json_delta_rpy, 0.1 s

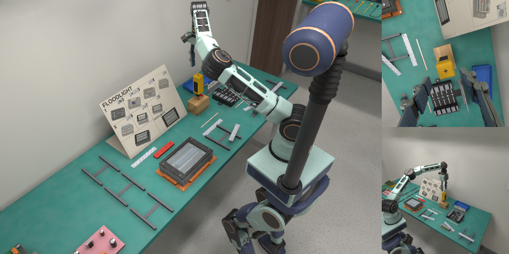R 629 -45 287, 0 0 -100, 98 18 0, 60. Base. Camera -361 816 1112, 56 -46 -69, -64 -77 -1

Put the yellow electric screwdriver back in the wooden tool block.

{"done": true}
